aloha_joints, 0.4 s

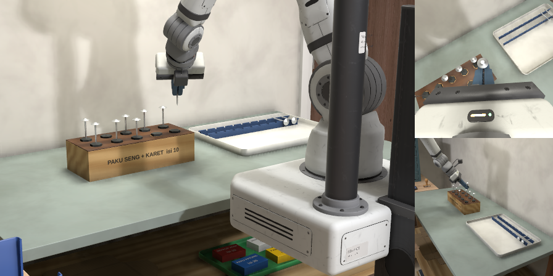R joints -15 19 128 -94 28 129, 585 32 181, 62 -32 -72, -47 -88 0, 2. Torso joints 574. Base. Camera -813 948 506, 78 -56 -26, -58 -81 0
[-0.263, 0.336, 2.226, -1.641, 0.494, 2.244, 0.02, 0.574, 0.000, 0.000, 0.000]

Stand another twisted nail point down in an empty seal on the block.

[-0.281, 0.455, 2.260, -1.949, 0.533, 2.576, 0.00, 0.574, 0.000, 0.000, 0.000]
